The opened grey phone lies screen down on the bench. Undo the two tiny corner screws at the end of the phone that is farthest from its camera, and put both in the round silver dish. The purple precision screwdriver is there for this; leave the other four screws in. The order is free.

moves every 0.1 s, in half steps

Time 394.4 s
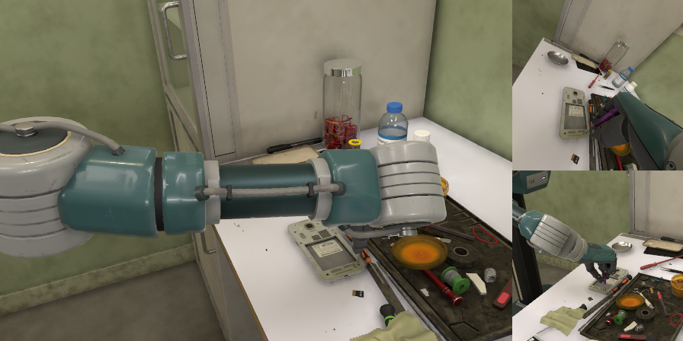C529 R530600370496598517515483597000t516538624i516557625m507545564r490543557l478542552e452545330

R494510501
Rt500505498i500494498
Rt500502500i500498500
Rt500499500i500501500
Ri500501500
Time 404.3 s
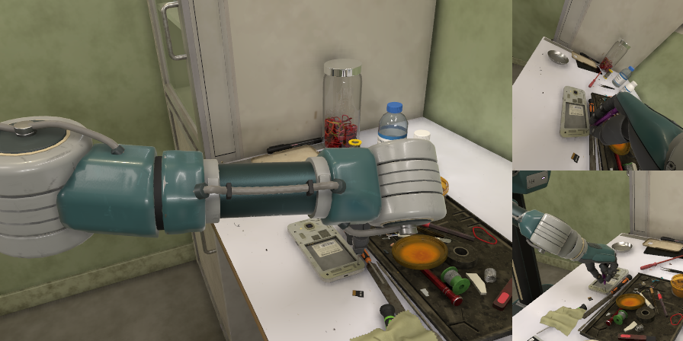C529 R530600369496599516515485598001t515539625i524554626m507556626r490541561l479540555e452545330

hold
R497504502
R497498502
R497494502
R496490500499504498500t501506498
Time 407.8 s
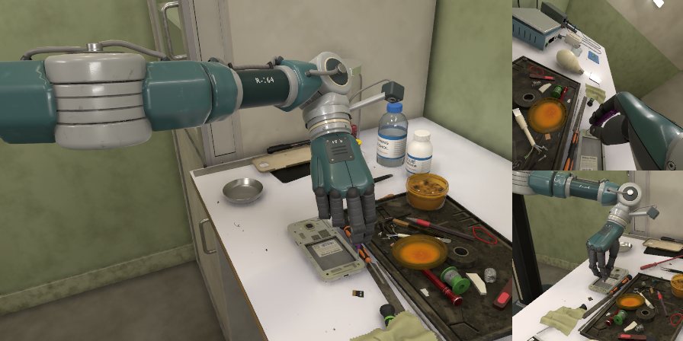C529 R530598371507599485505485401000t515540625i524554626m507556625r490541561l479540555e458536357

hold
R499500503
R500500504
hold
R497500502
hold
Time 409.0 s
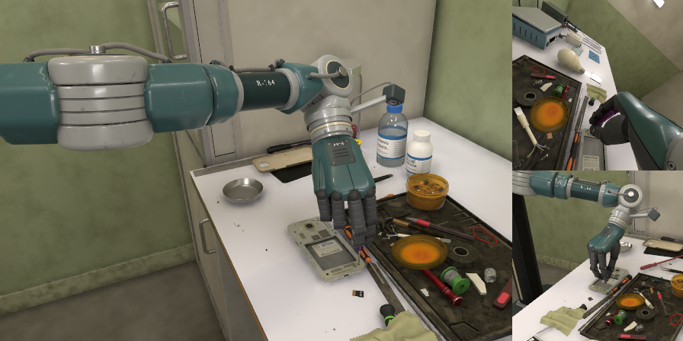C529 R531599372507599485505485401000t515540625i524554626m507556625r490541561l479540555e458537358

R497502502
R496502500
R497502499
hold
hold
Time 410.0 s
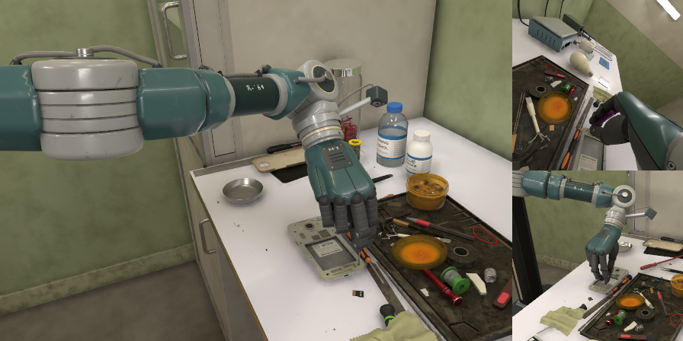C529 R530600372510599487527485405000t515540625i524554626m507556625r490541561l479540555e458536351

R492502498500434500500
R493504497500432500500
R493504497498432501500
R493502497498432501500
R493504497498432501500
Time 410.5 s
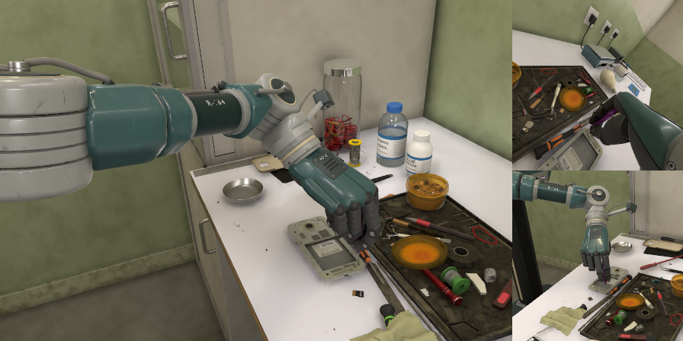C529 R529600372515599494575485435000t515540625i524554626m507556625r490541561l479540555e453533330

R493504497500432500500
R493504497500432500500
R495504496500434500500
R495504496500446500500
R496502498500460500500
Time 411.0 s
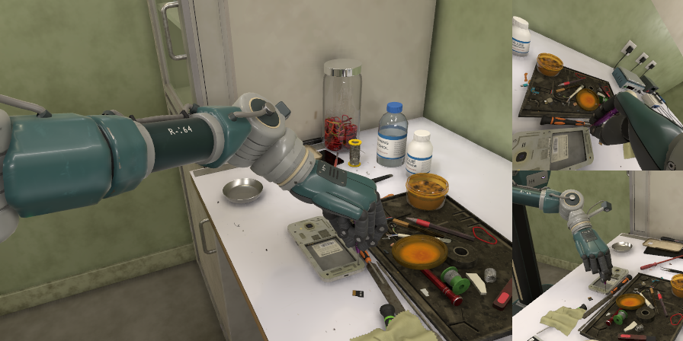C529 R529600371516599503597485481000t515540625i524554626m507556625r490541561l479540555e445533314

R497502499500476500500
hold
R496504500
hold
hold
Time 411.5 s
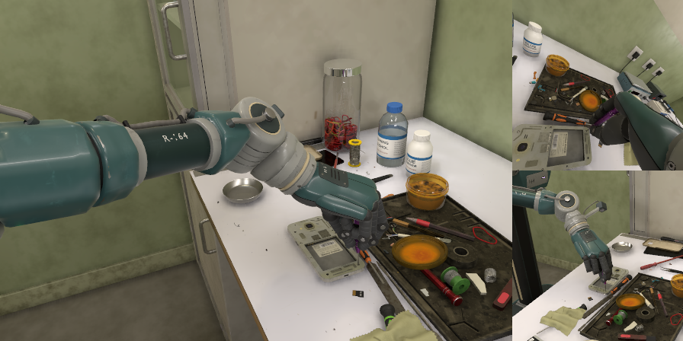C529 R529600371516599504598485488000t515540625i524554626m507556625r490541561l479540555e443533312

hold
R497504499498486501500
R497504499498470501500
R498504497499450503500
R497504495499438503500
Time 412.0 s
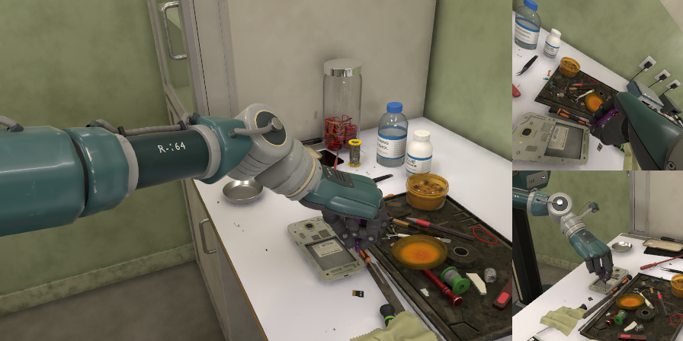C529 R529600371513599507598486513000t515540625i524554626m507556625r490541561l479540555e441533309

R497504495500438500500
R498504497500446500500
R498504497500454500500
R499504498500456500500
R498504497500454500500
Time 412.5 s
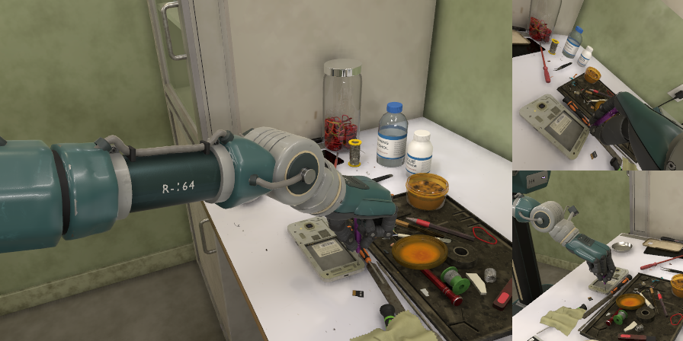C529 R529600370509599512584486553000t515540625i524554626m507556625r490541561l479540555e439533306

R499504498500452500500e509520511
R499504498498448501500e514538519
R499504498498438501500
R499506498500428500500
R499504498500424500500
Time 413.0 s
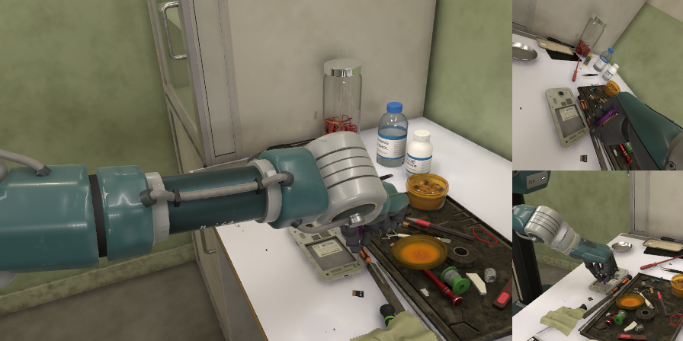C529 R530600369502599515547486587000t515540625i524554626m507556625r490541561l479540555e443541312

R500504500500432500500
R498504501500446500500
R497504502500464500500
hold
hold
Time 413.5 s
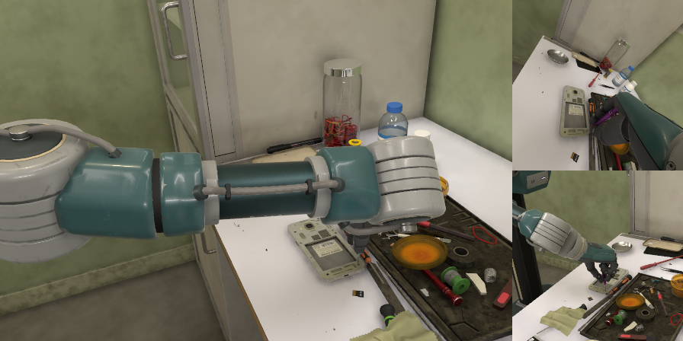C529 R530600369497599515515485598000t515540625i524554626m507556625r490541561l479540555e451545328

hold
hold
R494496501
R497490502498502501500
R497488502498520501500e487488468
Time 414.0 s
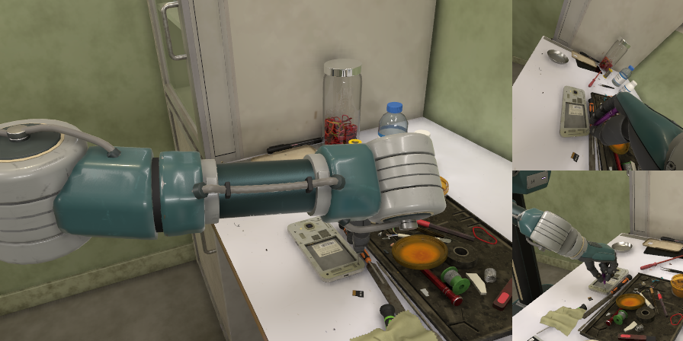C529 R530599369497599515516486598000t515540625i524554626m507556625r490541561l479540555e451544328

R494488501500542500500e468486430
R490492499500564500500e449480407
R491496501502576499500e450476416
R492496505501576497500e461466437
R494496506502564499500e474462462
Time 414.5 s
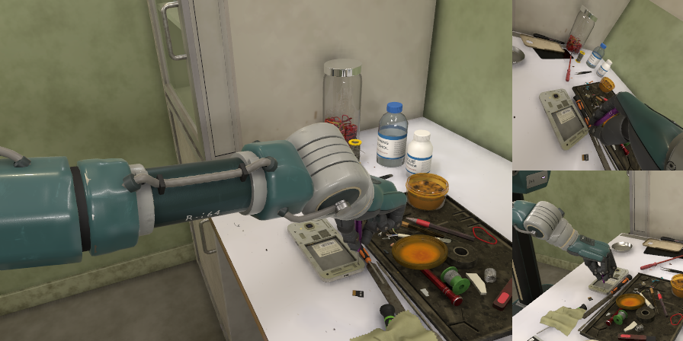C529 R529598370505599513566486574000t515540625i524554626m507556625r490541561l479540555e441538309

R495496508502554499500
R496498505502550499500
R495498503502550499500
R495496503500550500500e504466507
R496498505500550500500
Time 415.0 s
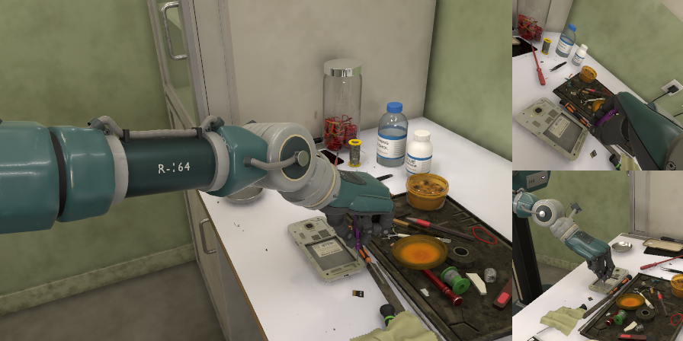C529 R529598370511599511591486539000t515540625i524554626m507556625r490541561l479540555e439529307

R497496507500550500500
R498498504502550499500
R499498506502564499500
R499500506500586500500e535504549
R501498509500602500500
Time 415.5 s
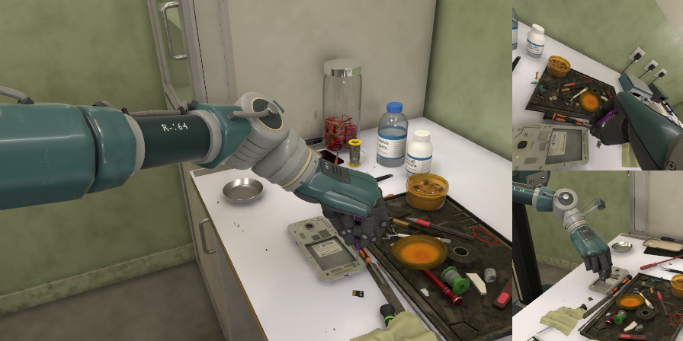C529 R529598371515599503597486483000t515540625i524554626m507556625r490541561l479540555e443529312

R501496509499608498500e556496597
R500498507500610500500e556504611
R501496506500610500500
R501498506500608500500
R503500505500604500500e534530632
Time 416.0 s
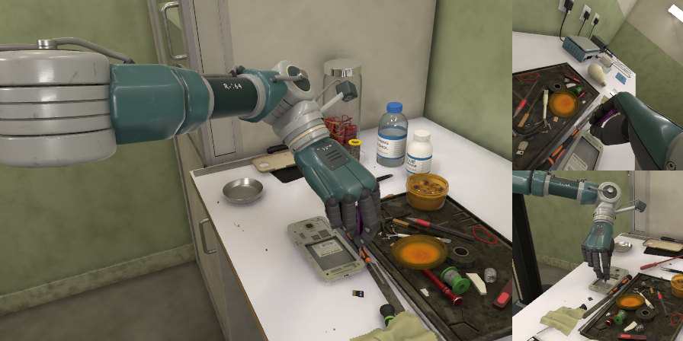C529 R530598372513599490544485411000t515540625i524554626m507556625r490541561l479540555e455531338

R500500504501592502500
R500498504501574502500
R497500502501548502500
R496500500500514500500
R494498499500494500500
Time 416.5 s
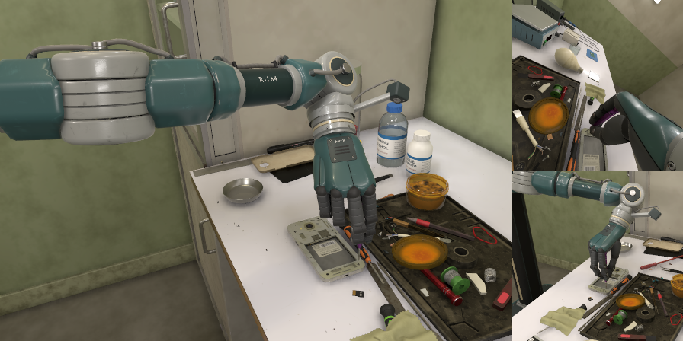C529 R531598372507599486503486401000t515540625i524554626m507556625r490541561l479540555e458536359

hold
hold
hold
hold
hold
R498502501
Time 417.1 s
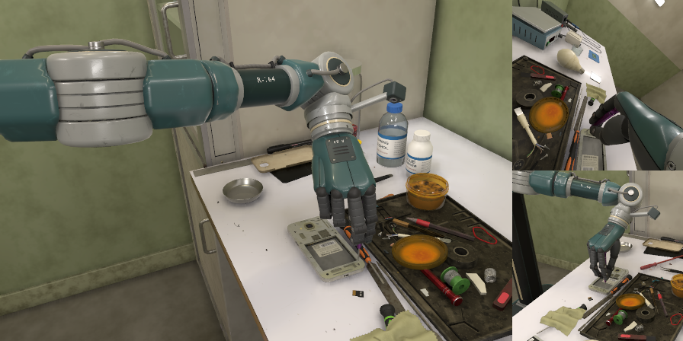C529 R531598372507599486505486401000t515540625i524554626m507556625r490541561l479540555e458536358

R498504501
R497506502
R496504500
R496504500
R497504499
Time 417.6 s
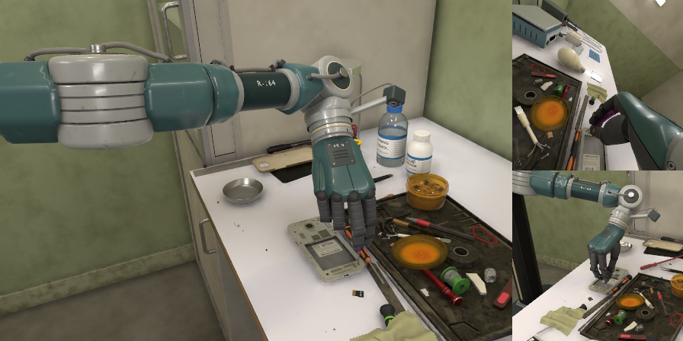C529 R531600372507599486505486401000t515540625i524554626m507556625r490541561l479540555e458537358

hold
hold
R497502499499484498500
R494504499499468498500
R493502497500446500500
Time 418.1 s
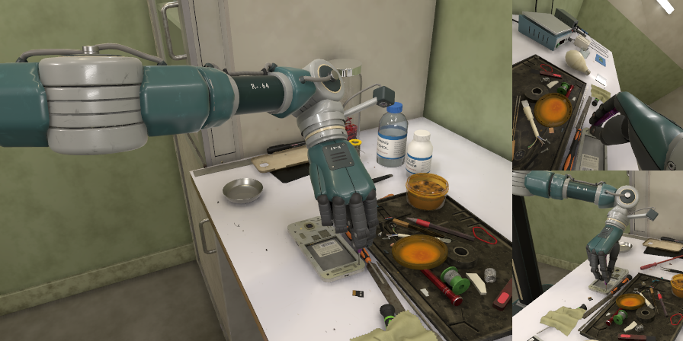C529 R530600372509599487519485403000t515540625i524554626m507556625r490541561l479540555e458536354

R493502497498432501500
R493502497498424501500
R492502498500424500500
R491502496500424500500
R492502495500422500500
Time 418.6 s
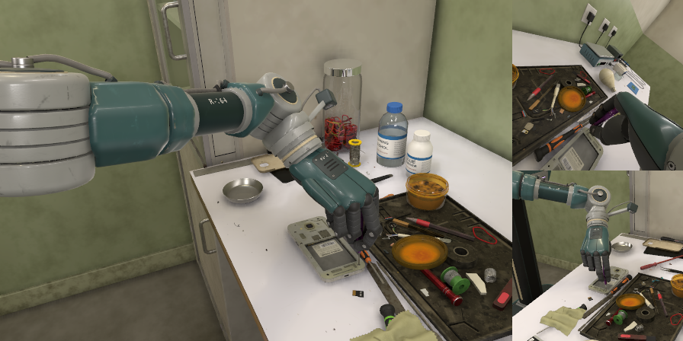C529 R529600372515599495574485434000t516540625i524554626m507555625r490541561l479540555e453532331

R492502495498422501500
R494502494498422501500
R495502496499424498500
R497502495500424500500
R497502495498422501500
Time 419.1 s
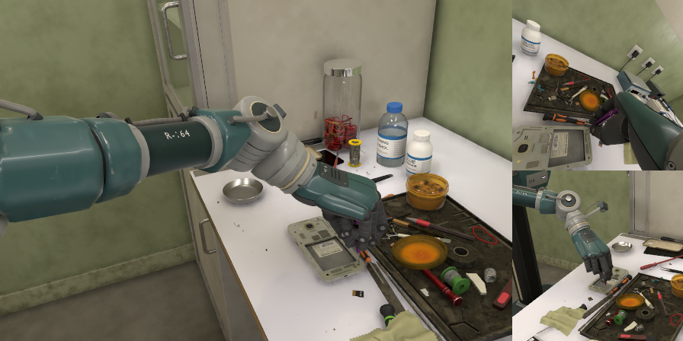C529 R529600371515599505599486494000t516540625i524555626m507555625r490541561l479540555e443532312

R497504495498424501500
R497504495500434500500
R498502497500446500500
R501502497500454500500
R501502497500456500500
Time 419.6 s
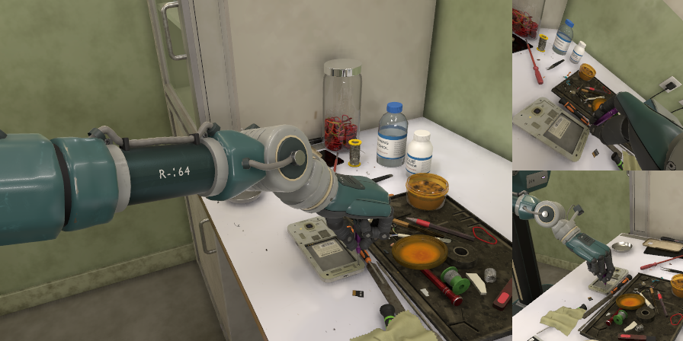C529 R529600370511599511589486542000t516541624i524555626m506555625r490541561l479540555e439532306

R499502498500458500500
R499502498500456500500
R499502498501454502500e510522512
R499504498501444502500
R499504498498434501500
